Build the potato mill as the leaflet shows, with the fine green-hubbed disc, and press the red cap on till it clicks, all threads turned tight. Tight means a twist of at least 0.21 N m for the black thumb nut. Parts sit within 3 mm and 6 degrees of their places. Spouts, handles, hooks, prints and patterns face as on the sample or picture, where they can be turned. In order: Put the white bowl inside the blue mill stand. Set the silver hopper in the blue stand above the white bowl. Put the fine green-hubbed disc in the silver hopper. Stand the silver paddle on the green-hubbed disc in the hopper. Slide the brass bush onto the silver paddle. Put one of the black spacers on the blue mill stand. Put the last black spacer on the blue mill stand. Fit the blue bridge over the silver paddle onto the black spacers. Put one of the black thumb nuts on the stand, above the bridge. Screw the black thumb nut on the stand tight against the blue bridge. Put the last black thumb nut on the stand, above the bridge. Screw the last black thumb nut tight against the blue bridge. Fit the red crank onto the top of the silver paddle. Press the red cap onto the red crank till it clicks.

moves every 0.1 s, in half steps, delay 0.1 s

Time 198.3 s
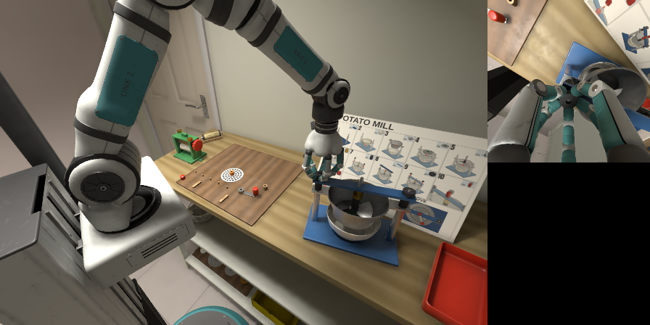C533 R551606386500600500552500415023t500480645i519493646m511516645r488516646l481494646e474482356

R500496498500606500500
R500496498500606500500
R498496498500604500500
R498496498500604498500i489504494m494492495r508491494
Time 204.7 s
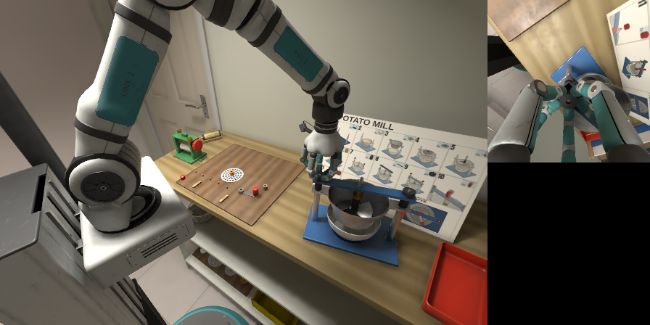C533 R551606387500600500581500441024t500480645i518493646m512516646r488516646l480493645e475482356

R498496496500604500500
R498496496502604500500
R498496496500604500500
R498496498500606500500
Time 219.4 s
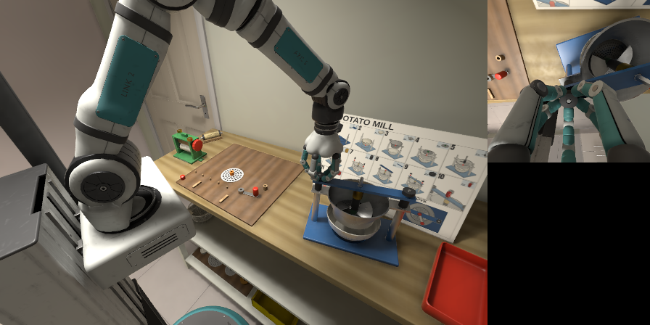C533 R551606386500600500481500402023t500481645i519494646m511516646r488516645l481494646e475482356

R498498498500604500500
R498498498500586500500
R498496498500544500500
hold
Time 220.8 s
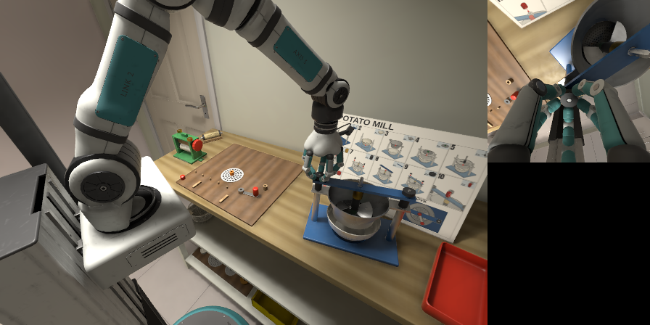C533 R551606387500600500463500407028t500478646i521493645m512519646r487518645l479493646e475482356

R498498498500396500500t500497500
R498498498500394500500t500498500m502502500r499502501l497499500
R498498498500394500500t500499500i502500501r499502501
R498500498500396500500t500498501r499502501
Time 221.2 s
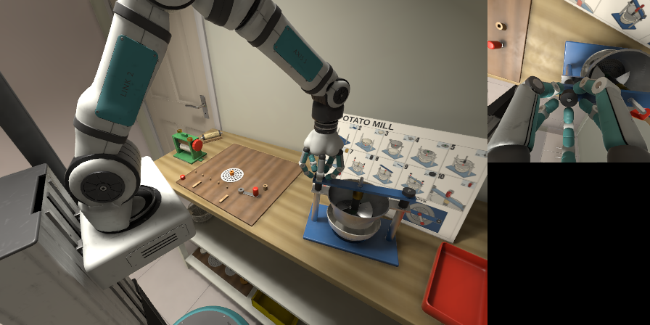C533 R551606386500600500541500409036t500474646i525492646m515521646r485520645l475492646e474482356

R498500498500396500500m501501501
R498498498500396500500l499500500
R498498498502396500500
R498498498502396500500
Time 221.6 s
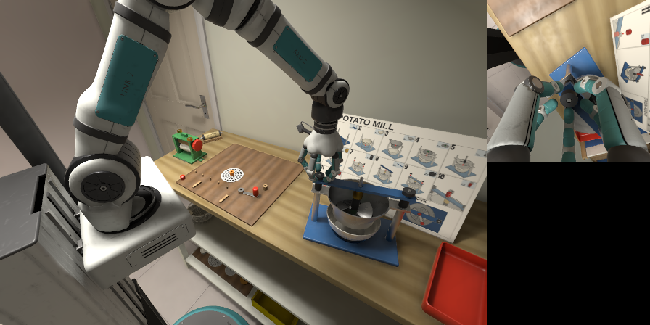C533 R551606387500600500594500465039t500472647i526492646m516522647r484522646l474492646e474482356

R500498498500396500500
R500498498500396500500
R498498498500396500500
R498498498500396500500
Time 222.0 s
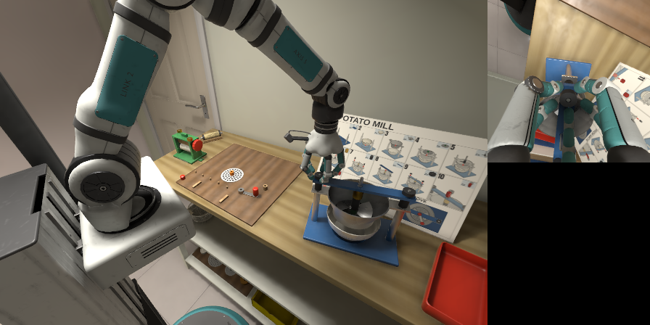C533 R551606387500600500590500543040t500472647i526492646m517523647r484522646l473492646e475482356

R498498498500396500500
R498498498500396500500
R498498498500396498500
R498498498500396498500
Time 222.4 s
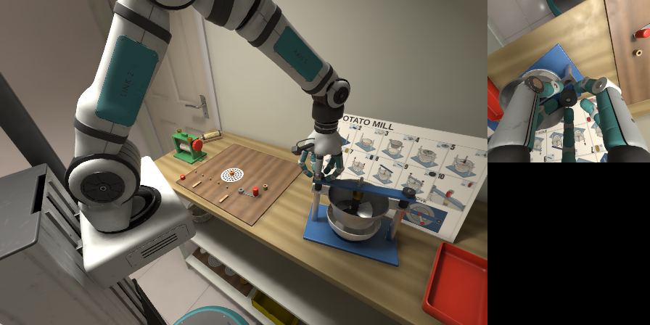C533 R551606386500600500533500594040t500472647i526492646m517523647r484522646l473492646e475482356

R498498498500394500500
R498500498500394500500
R498500498500396500500
R498498498500396500500
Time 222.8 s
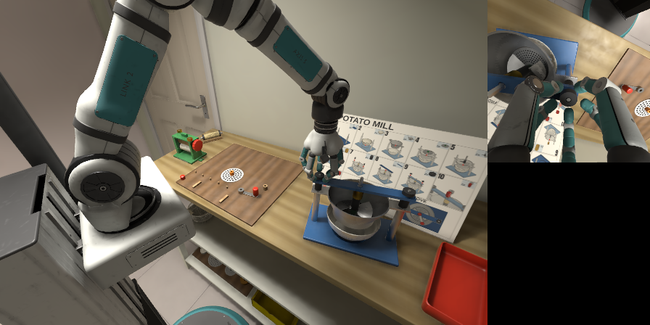C533 R551606387500600500455500589040t500472647i526492646m517523647r484522646l473492646e474482356

R498498498500396500500
R498498498500396500500t500503500i498500500m498498500r501499500l502500500
R498498498500396500500t500505500i496501500m497495500r503496500l504501500
R498500498500404500500t500505500m497495500l504501500
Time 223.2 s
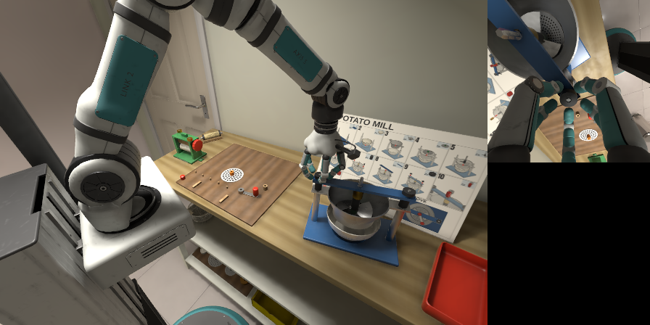C533 R551606386500600500405500531039t500473647i526492646m516523647r484522646l474492646e475482356

R498500498500440500500t500505500i496502500m496495500r503496500l504501500
R498500498500486500500t500505500i496502500m497496500r503496500l504501500
R498500498502540500500i496502500l504501500
R498500498502584500500t500502499i498501499m498497498r501498499l502501499
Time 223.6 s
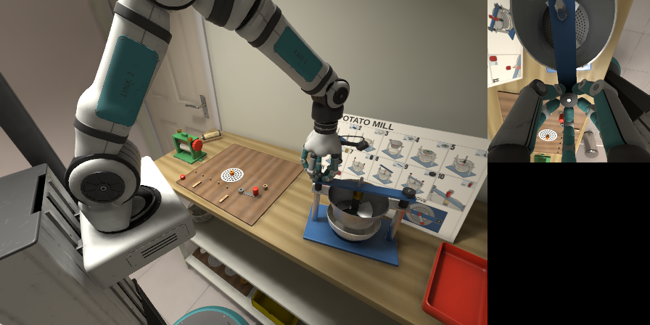C533 R551606386500600500401500486027t500478647i522493647m513517647r487518647l478493646e475482356

R498498498500602500500t500506497i492503496m494493495r504494496l506502497
R498498498498604500500t500510494i487504492m490488491r508489492l512504493
R498498498500604500500t500514492i482506489m487484489r511485489l517505490
R498498498500604500500t500514492i481506489m487484488r512484489l518505489
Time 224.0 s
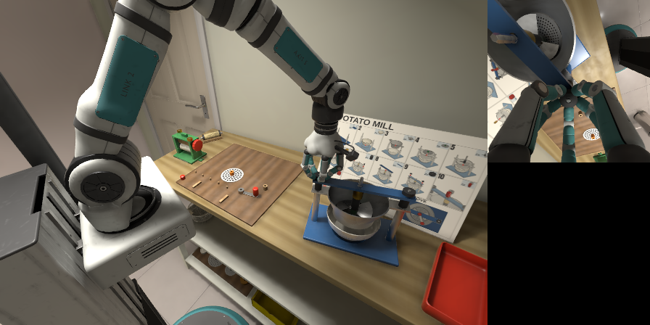C533 R551606386500600500416500554023t500480646i520494646m512515646r488516646l480494646e475482356

R498496498500604500500i482506489
R498496498500604500500
R498496498500604500500
R498496498500604500500
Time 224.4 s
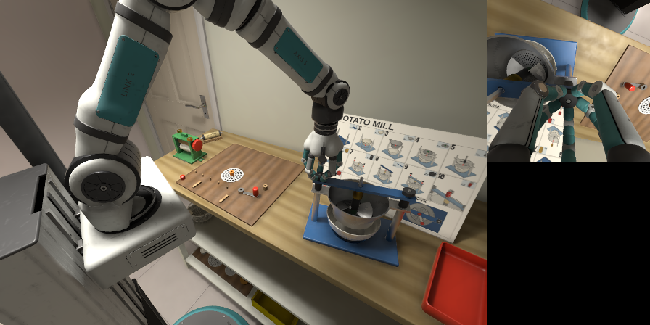C533 R551606386500600500479500598022t500481646i519494645m511515646r489515645l481494645e475482356

R498496498500604500500
R498496498500604500500l517503491
R498496498500604500500
R498496498500604500500
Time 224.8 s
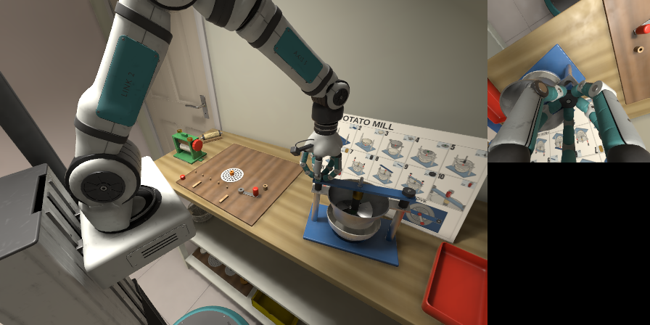C533 R551606386500600500555500584022t500481646i519494645m511515646r489515645l481494645e475482356

R498496498500604500500
R498496498500604500500
R498496498500604500500
R498496498500604500500
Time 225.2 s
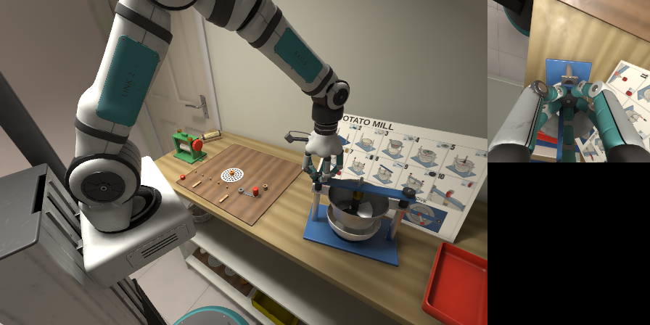C533 R551606386500600500598500520022t500481646i519494645m511515646r488515645l481494645e475482356

R498496498500604500500
R498496498500604500500
R498496498500604500500m487486489
R498496498500606500500
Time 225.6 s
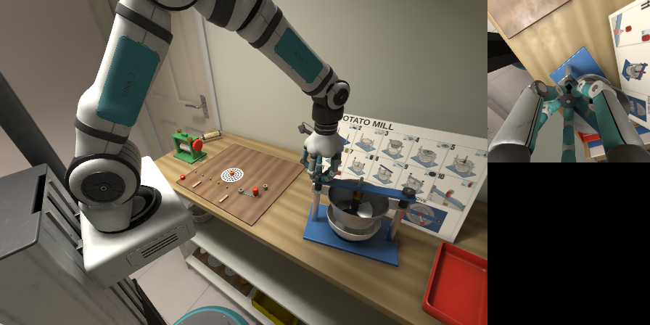C533 R551607386500600500583500444022t500481646i519494645m511515646r488515645l481494645e475483356

R498496498500606498500
R496496500500604498500
R498496500500604500500
R498496498502604500500
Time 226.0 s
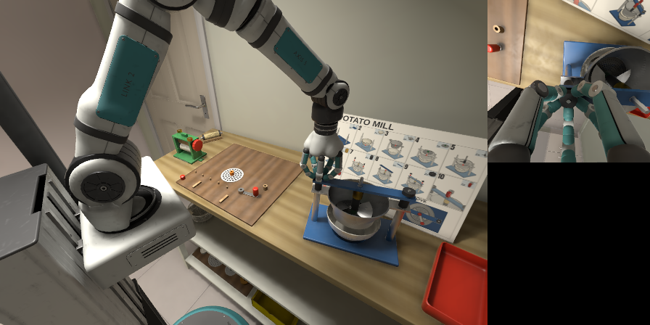C533 R551607386500600500518500402022t500481646i519494645m511515646r488515645l481494645e475482356

R498496500500604500500i482505490r513486489l518502491
R498496500500604500500
R498496500500604500500
R498496500500576500500
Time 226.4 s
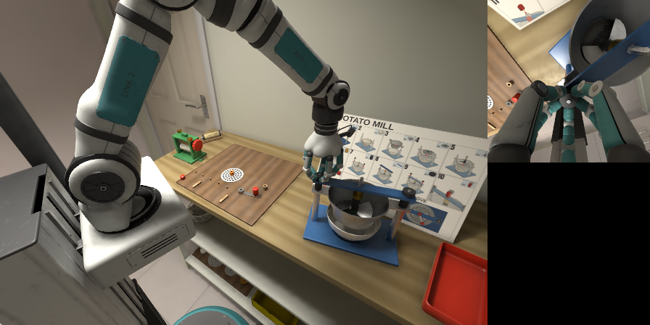C533 R551607386500600500443500418022t500481646i519494645m511515646r489516645l481494645e475483356

R498496500500534500500
hold
hold
Rt500510495i487503493m490490493r508489493l512501494
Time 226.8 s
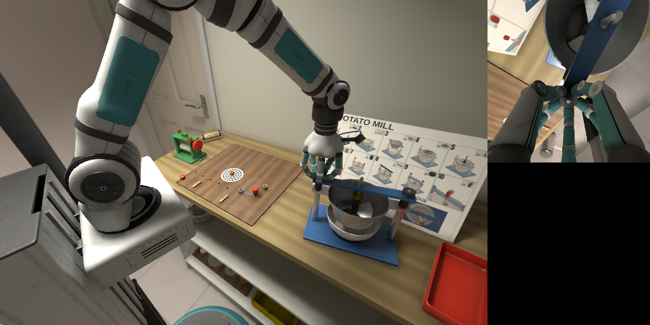C533 R551607386500600500418500443022t500481646i519494646m512515646r489516645l481494645e475483356

R498494498500492498500t500503498i496501498m497497498r503497498l504500498
R498494498500456498500t500499500i501500500m500501500r500501500l499500500
R498494500500418500500r500501500
R498494500500402500500t500499500m501500500l499500500
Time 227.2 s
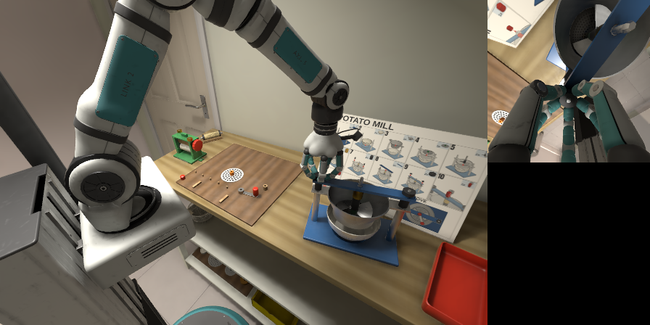C533 R551606386500600500433500426026t500479646i521494646m512517647r487517646l480493646e475482356

R498496498500398500500i500499499r501501499
R498498498500398500500t500497500i503499500m502501499r499502499l497499500
R498500498500398500500t500494500i506497500m505504499r497504500l494498500
R498500498500398500500m504505499r496504501l494498500
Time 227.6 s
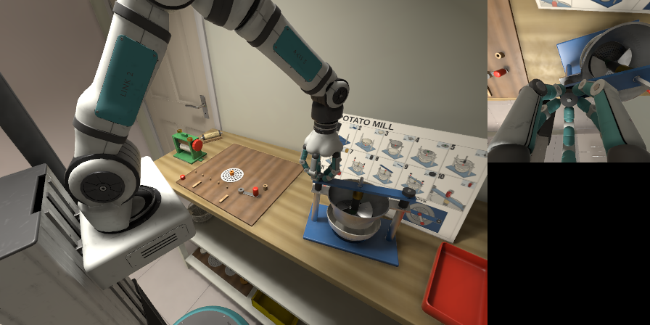C533 R551606387500600500504500400029t500477646i522493646m513518646r487519645l478493646e474482356

R498498498500398500500t500496500i503498501m503504500l496499501
R498498498500398500500r498502501
R498498496500398500500m500501501
R498498498500398500500
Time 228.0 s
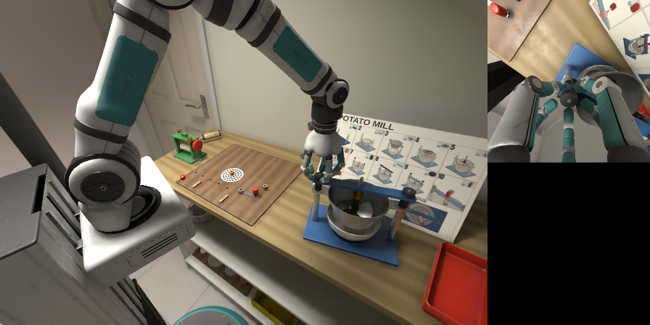C533 R551606387500600500573500432039t500472646i527491647m517522646r484522646l474492646e474482356

R498498498500398500500
R498498498500398500500
R498498498500400500500t500501500i498501500m499499500r501499500l502500500
R498500498500400500500t500504500i495502500m497496500r503496500l505501500
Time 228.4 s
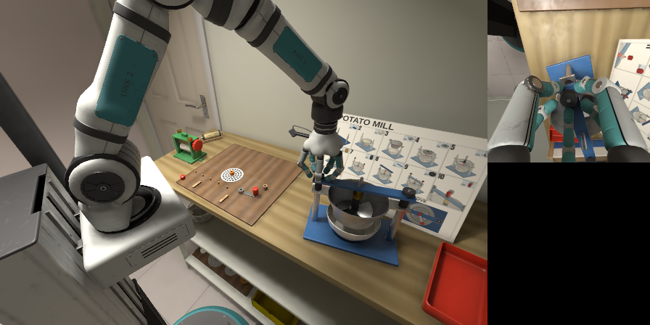C533 R550606387500600500600500503040t500472646i526491647m517523647r484522647l474492647e474482356

R500500498500404500500
R500500498500440500500t500504500i495502500m497496500r503496500l505502500
R498500498500488500500t500504500i495502500m497496500r503496500l505502500
R498500498500542500500t500504500m497496500
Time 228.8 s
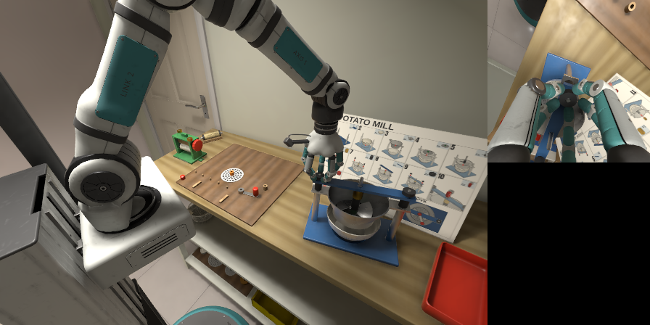C533 R551606387500600500584500554031t500477646i521493647m514519647r487518647l478493647e475482356

R498498498500584500500t500501500i498501499m499498499r501499499l502501499
R498498498500600500500t500504498i492502496m495494496r505494496l508502496
R498498498500600500500t500510494i485505491m491488491r508486491l515504491
R498498498500570500500t500513492i480508487m488484488r512482487l520505487
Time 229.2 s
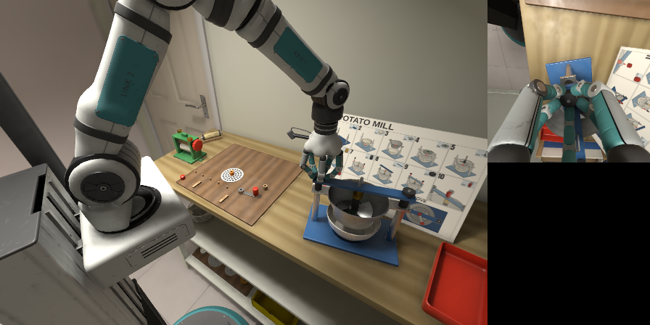C533 R551606386500600500600500496025t500479646i519492647m512516646r489518646l480495646e475482356

R498498498500528500500t500512493r511482488l520505488
Rt500511494m489486490l519504489
Rm488487490
R498496498500502500500i482510488r509482489l519503489
R498496498500536500500
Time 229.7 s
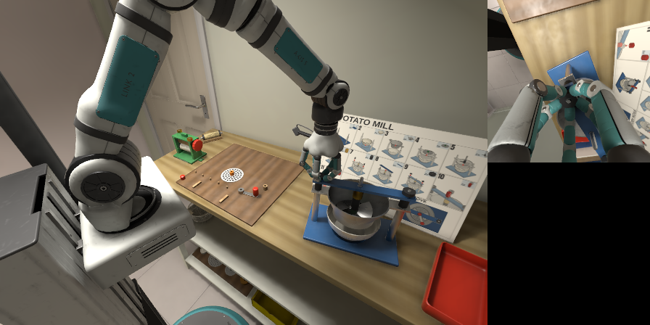C533 R551607386500600500597500475023t500481645i518492646m512514645r490517646l481496645e475483356

R498496498500578500500
R498496498500600500500
R498496498500604500500i483511488l519502489
R498496498500578500500
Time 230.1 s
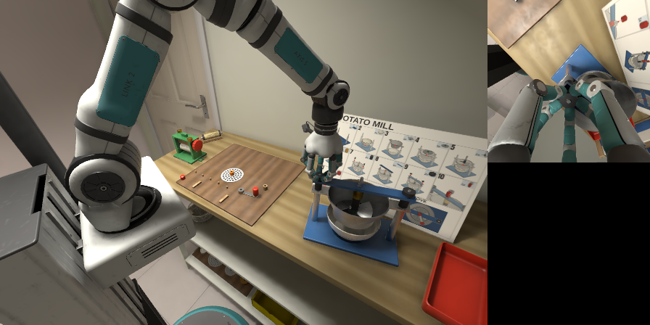C533 R551607386500600500574500433023t500481645i517491646m512514645r490517646l481496645e475483356

R498496500500536500500i484514488m486488490l520499489
hold
Ri484516489m484490490r506481489l521497490
hold
